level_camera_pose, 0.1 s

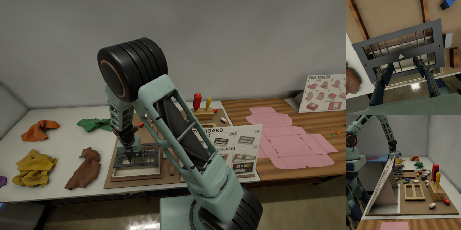R -206 697 327, 1 100 0, 100 -1 8, 69. Base. Camera 780, 0 73 69, 100 0 0
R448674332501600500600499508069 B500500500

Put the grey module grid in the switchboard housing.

R449674329501600500600499508061
